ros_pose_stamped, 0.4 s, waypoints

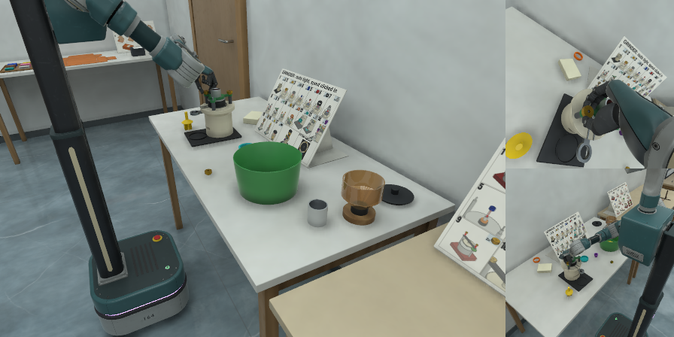R 456 112 937, -1 -1 -100, 97 -23 -1, 18, tips 13 31 123, 24 63 125, 6 65 125, -10 42 56, -22 41 51. Base. Camera 29 -1288 1333, 36 80 -48, 90 -43 -4
pose: {position: {x: 0.4561, y: 0.1121, z: 0.9370}, orientation: {x: 0.784, y: 0.621, z: -0.008, w: 0.003}}
gripper: {position: 0.0175}
thumb: {thumb_x: 0.0130, thumb_y: 0.0315, thumb_z: 0.1234}
index: {index_x: 0.0239, index_y: 0.0634, index_z: 0.1246}
middle: {middle_x: 0.0060, middle_y: 0.0646, middle_z: 0.1246}
ring: {ring_x: -0.0100, ring_y: 0.0425, ring_z: 0.0562}
little: {little_x: -0.0217, little_y: 0.0414, little_z: 0.0512}
base: {forward: 0.0000, left: 0.0000, turn_left: 0.000}

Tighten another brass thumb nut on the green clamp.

pose: {position: {x: 0.4565, y: 0.1118, z: 0.9368}, orientation: {x: 0.813, y: 0.583, z: -0.008, w: 0.005}}
gripper: {position: 0.0025}
thumb: {thumb_x: 0.0184, thumb_y: 0.0496, thumb_z: 0.1173}
index: {index_x: 0.0226, index_y: 0.0565, index_z: 0.1226}
middle: {middle_x: 0.0053, middle_y: 0.0558, middle_z: 0.1216}
ring: {ring_x: -0.0105, ring_y: 0.0420, ring_z: 0.0566}
little: {little_x: -0.0210, little_y: 0.0406, little_z: 0.0519}
base: {forward: 0.0000, left: 0.0001, turn_left: 0.000}
